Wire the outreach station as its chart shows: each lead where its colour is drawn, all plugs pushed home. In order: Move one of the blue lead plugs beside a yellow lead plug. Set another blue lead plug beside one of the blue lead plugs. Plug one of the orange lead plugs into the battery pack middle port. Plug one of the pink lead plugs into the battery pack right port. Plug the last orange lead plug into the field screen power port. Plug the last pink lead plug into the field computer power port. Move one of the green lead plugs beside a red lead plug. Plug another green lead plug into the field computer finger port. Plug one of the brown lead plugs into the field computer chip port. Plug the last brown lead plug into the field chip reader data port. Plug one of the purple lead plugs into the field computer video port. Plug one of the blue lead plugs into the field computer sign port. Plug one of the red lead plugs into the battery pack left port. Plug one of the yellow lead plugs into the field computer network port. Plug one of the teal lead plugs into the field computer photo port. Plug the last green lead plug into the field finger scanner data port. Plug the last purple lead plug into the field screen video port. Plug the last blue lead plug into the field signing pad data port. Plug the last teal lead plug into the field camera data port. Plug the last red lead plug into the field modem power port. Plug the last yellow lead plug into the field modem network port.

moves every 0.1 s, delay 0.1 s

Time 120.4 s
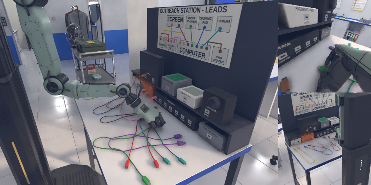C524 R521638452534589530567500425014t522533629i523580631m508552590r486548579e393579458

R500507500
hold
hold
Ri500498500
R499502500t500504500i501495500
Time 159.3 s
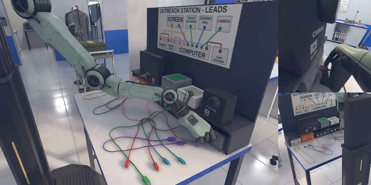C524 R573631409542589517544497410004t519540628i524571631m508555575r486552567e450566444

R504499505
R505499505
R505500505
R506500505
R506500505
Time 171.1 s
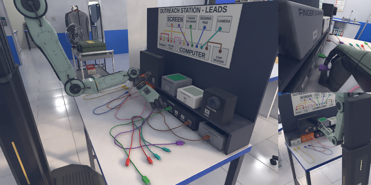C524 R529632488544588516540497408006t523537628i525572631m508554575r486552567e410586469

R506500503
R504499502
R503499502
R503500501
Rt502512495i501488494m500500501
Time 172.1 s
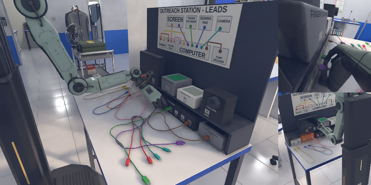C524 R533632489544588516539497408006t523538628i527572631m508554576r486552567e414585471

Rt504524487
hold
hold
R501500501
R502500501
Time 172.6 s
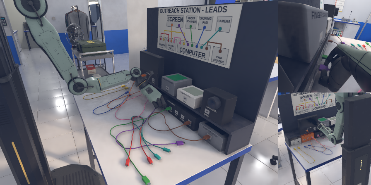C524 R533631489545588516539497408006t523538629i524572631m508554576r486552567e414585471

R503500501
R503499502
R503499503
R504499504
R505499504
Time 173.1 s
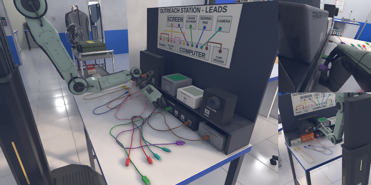C524 R533631490545588516539497408006t522538629i524572631m508554576r486552567e414585471

R505499504
R505498505
R506498506
R506499505
R506499504
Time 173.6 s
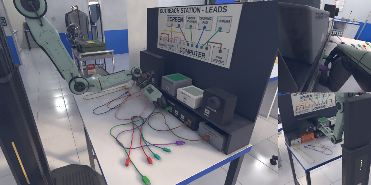C524 R534631490545588516539497408006t522538629i524572631m508554576r486552567e415585472

R506499504
R506500505
R506499505
R506499505
R504499503
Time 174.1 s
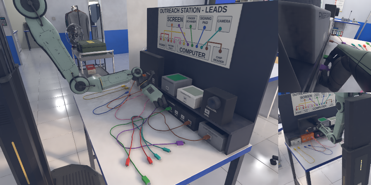C524 R535632491544588516539497408006t522538629i524572631m508554576r486552567e416584472

R501499500
R500499500
hold
hold
Rt502513495i502488494
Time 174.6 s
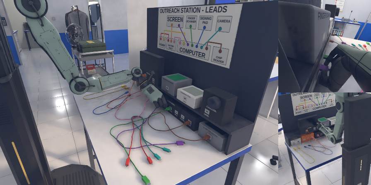C524 R534632490545588516539497408006t522538629i524572631m508554576r486552567e415585472

R500500502t499500500i500499500
R500500503t500499500i500501500
R499498502
R495491500t500498500i500500499
R489484498i500500499
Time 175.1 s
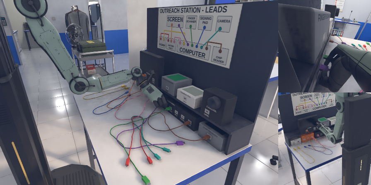C524 R534631491545588516539497408009t522537629i523575632m508554576r486552567e415585472

R476484497500499500500t500495500i499504499m500500501r500500501
R465487496500498501500t500497500i499505499m500499506r500498506
R456488495500497501500t501499500i500504499m500498509
R450489496500497500500t500501500i500501500m500498509r500499506
R447490497500497500500m500500507r500499506
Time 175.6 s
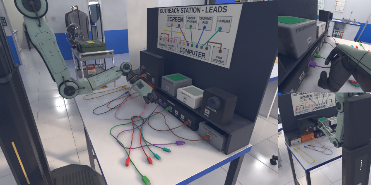C524 R516622489544588518543497410013t522533629i523579630m508552583r487550572e402588467

R447490501500496501500i500499500m500501505r500499506
R450492510500495501500
R453494521500495501500
R460497532500494501500r500500501
R468499541501493501500
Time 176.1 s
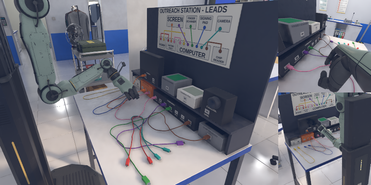C524 R489617496542588521550497413013t522534629i523579631m508553589r487549579e383590455

R474501546501493502500
R477504549501493502500
R480510549501493502500
R484515548500493502500
R489522547500493502500
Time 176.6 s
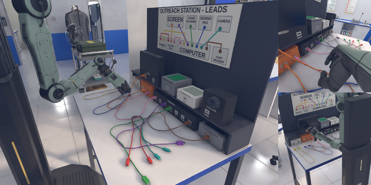C524 R475620522538589527560498420013t522534629i523579631m508553589r487549579e385590457

R494527544501493501500
R497524534501494501500
R498518523501496501500
R499510512
hold
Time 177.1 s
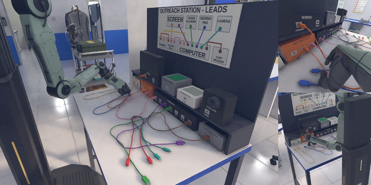C524 R473631541534589530567499426013t522534629i523579631m508553589r487549579e390590467

hold
hold
R503499502500496500500t500501500i500498500
R506499505500492500500i500498499
R508498507500488500500t501506498i501495498m500500498r500500498
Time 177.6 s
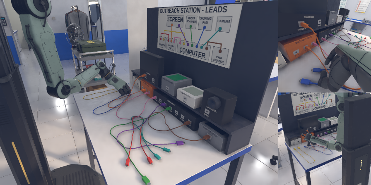C524 R474631541533589532571499429012t522534629i523578631m508553589r487549579e390590467

R510498509500485500500t500501500i500499500m499500500r500499500
R511498510500484500500t500503499i500497499m500500499r500500499
R511499510501484500500t500499501i500502501m500500501r500500501
R508502507501488500500m500500501
R504507503500492500500r500500501
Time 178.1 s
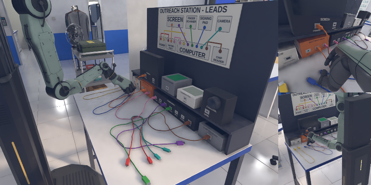C524 R479631547522589540587500452007t522537628i524575630m508553589r487549579e390590464

R501514499
R499520497
R498520497
R498516497
R499509498
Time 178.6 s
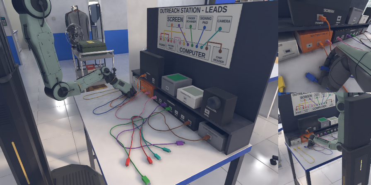C524 R479639546520589541590500456009t523537629i524577630m508553589r487548580e389590463

Ri499499500
hold
hold
Rt498499501
Rt499503500i500497500
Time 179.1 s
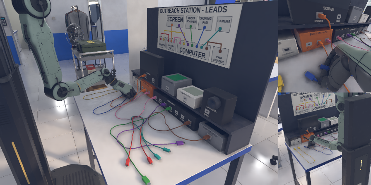C524 R479640546520589541590500456009t523537628i523577630m508553589r487548580e389590462

R500502500t499504500i501495500
R500501500
Ri500495500
Ri500495500
Ri500495500
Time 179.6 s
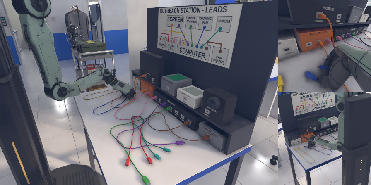C524 R479640546520589541590500456003t523540628i524572631m508553589r487548580e389590462

R499496498t500502499i501495498
R498487496500501500500t501512494i503487493m500500497r500500497
R492478493499505501500t502521489i504480488m500500496r500500496
R482473490497509502500t502518491i503483490
R473473488496511502500t502520490i503481488m500500496r500500497
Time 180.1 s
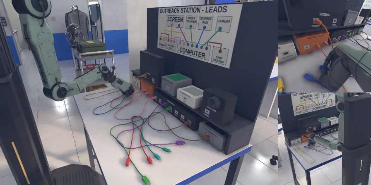C524 R476633543521590539587500451001t523541628i525568631m508553586r487549576e388590461

R469475487495513503500t503522488i504478486m500500496r500500497
R475479481495513504500t503523487i505477485m500500496r500500497
R487483471496511504500m500500496r500501497
R499487462496510504500m500500496r500501497
R508489456496510504500r500501497
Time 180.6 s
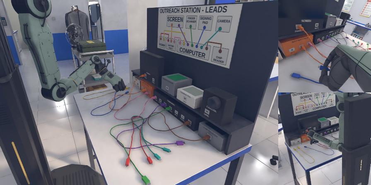C524 R464622533524593528576500434001t522541629i524568631m508553581r487549572e387590460

R511490453496509504500m500501497r500501497
R512490453496509504500
R514491453497509503500
R516494453497508501500m500500499r500502499
R518497454498507500500
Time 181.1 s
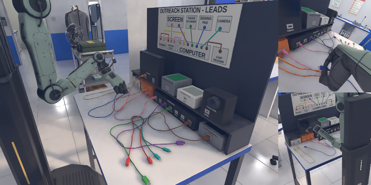C524 R471616505521596518562501422001t522541629i524568631m508554577r487550568e383590455

R522500455499506500500
R524502455500506499500
R524503456500506498500
R524503456500505497500
R525503456500505497500
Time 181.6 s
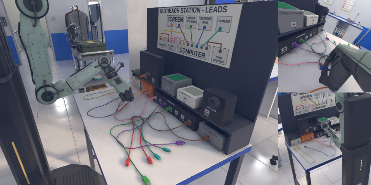C524 R483617480523596517554502416001t522541629i524568632m508554576r487552568e379590454

R525503456500505497500
R525503457500505497500
R528505461500505497500
R534507469500504497500
R540509481501503496500
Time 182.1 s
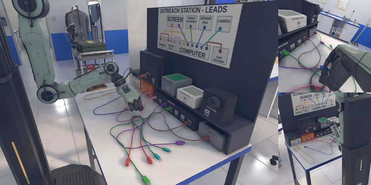C524 R498620458528595517547502412001t522541629i524568632m508554576r487552568e381590457

R546512495502503495500
R549514505503502495500
R551514509503502495500
R549513510502502495500
R546513511502501495500
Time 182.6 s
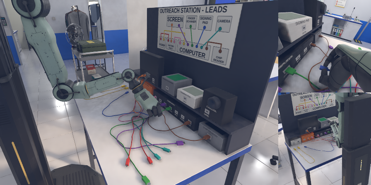C524 R524627458536591520543503410001t522541629i524568632m508554576r487552568e400589460

R540511511502500496500
R530508511
R518505508
R507502504
Rt503522488i505479486
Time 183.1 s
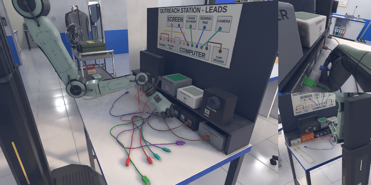C524 R541632463539589522543503410001t522541629i524568632m508554576r487552568e416585463

Rt502518491i504482489m500501498r500500499
Rt501514493i503486491r500501498
Rt501511495i502489493r500500498
Rr499500500
Rm500500501r500499501
hold
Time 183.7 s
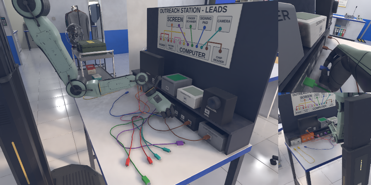C524 R541632463540589522543503410002t522541629i524568631m508555574r486552566e416585463

R501500500
R505500501501501499500
R511499503501501498500
R511499504
R509499504
R506500503
